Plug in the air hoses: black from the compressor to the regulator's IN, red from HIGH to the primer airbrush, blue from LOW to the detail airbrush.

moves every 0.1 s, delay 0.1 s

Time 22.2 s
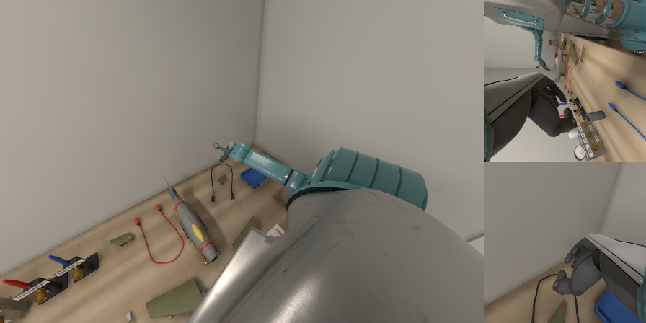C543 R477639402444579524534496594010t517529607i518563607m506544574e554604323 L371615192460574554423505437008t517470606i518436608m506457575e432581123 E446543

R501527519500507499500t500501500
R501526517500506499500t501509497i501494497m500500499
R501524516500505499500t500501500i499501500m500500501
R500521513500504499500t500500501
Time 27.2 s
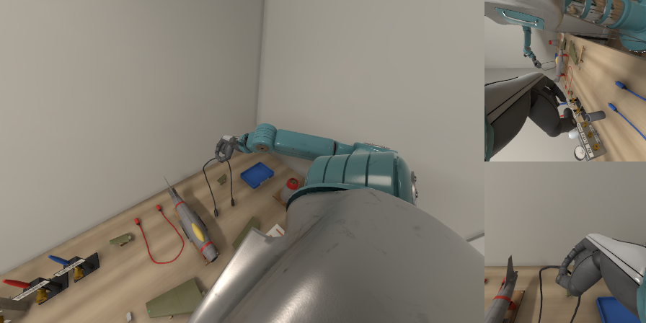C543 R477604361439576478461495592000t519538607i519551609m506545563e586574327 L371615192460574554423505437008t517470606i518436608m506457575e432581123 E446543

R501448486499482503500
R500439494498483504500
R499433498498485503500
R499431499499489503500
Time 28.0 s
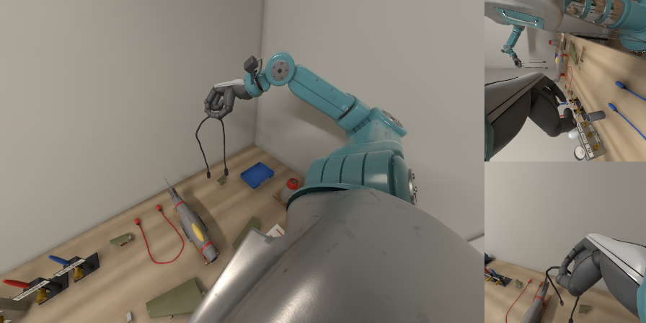C543 R478555356444572459436495577000t519538607i519551609m506545562e582558337 L371615192460574554423505437008t517470606i518436608m506457575e432581123 E446543

R500478500
R500490500
hold
hold
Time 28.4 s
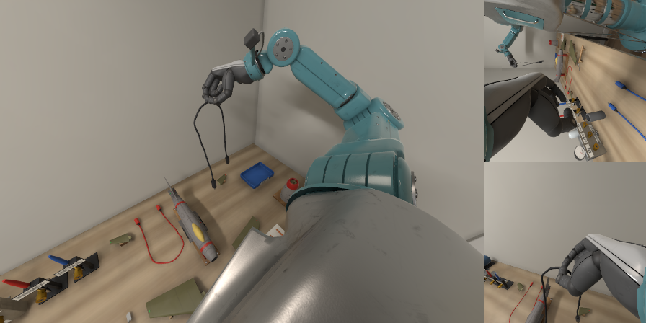C543 R478551356444572459436495577000t519538607i519551609m506545562e580556339 L371615192460574554423505437008t517470606i518436608m506457575e432581123 E446543

hold
hold
hold
hold
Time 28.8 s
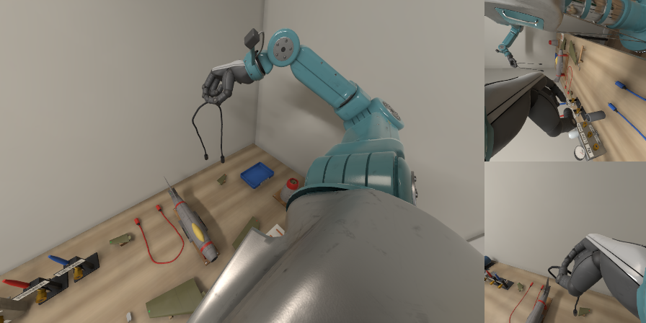C543 R478551356444572459436495577000t519538607i519551609m506545562e580556339 L371615192460574554423505437008t517470606i518436608m506457575e432581123 E446543

hold
hold
hold
hold
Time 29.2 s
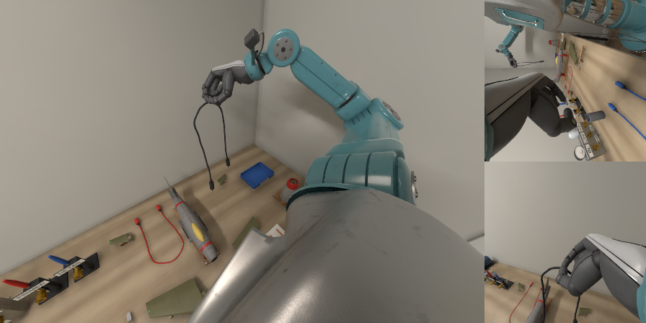C543 R478551356444572459436495577000t519538607i519551609m506545562e580556339 L371615192460574554423505437008t517470606i518436608m506457575e432581123 E446543

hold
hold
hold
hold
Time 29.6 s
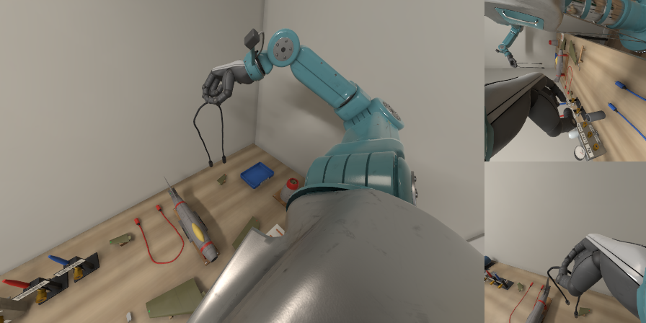C543 R478551356444572459436495577000t519538607i519551609m506545562e580556339 L371615192460574554423505437008t517470606i518436608m506457575e432581123 E446543

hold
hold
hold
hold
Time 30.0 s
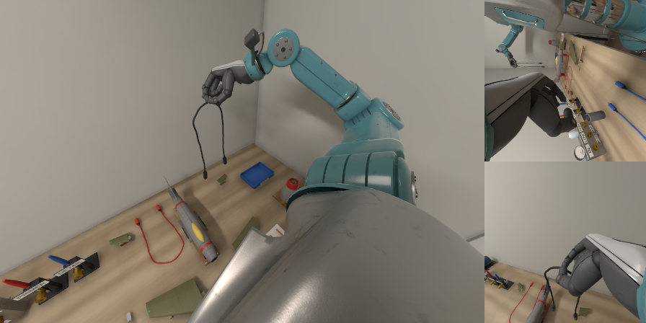C543 R478551356444572459436495577000t519538607i519551609m506545562e580556339 L371615192460574554423505437008t517470606i518436608m506457575e432581123 E446543

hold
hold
B499503499
B499509495
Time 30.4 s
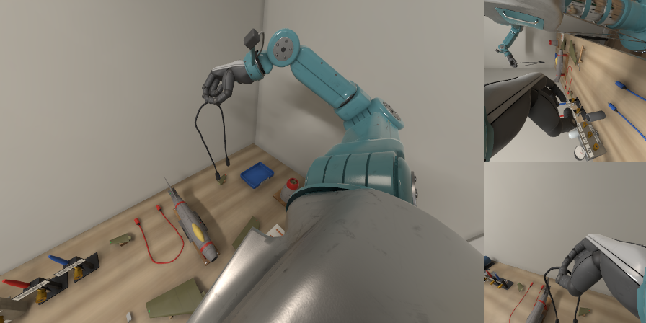C543 R478551356444572459436495577000t519538607i519551609m506545562e580556339 L371615192460574554423505437008t517470606i518436608m506457575e432581123 E446543

B498517490
B497526484
B496534479
Rt500512493i503488491 B496541475
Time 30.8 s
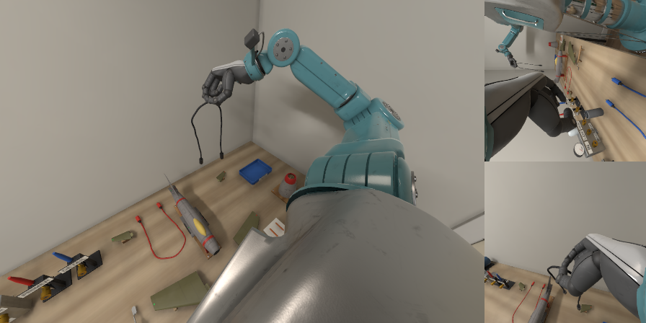C543 R478551356444572459436495577000t519538607i519551609m506545562e580556339 L371615192460574554423505437008t517470606i518436608m506457575e432581123 E446543

Rt500508496i502491494 B495548472
B494554468
B494559464
L500500499 B494563462
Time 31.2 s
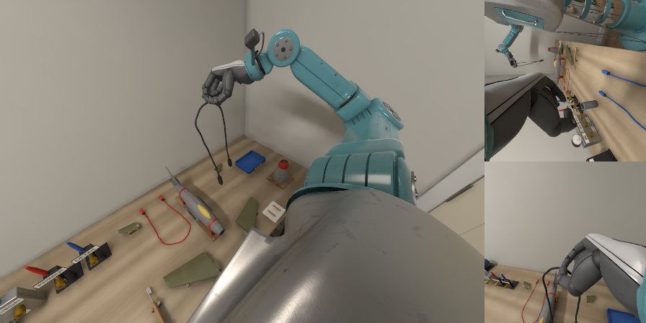C543 R478551356444572459436495577000t519538607i519551609m506545562e580556339 L371615192460574554423505437008t517470606i518436608m506457575e432581123 E446543

B494566460
B494568459
B494570458
B493570458
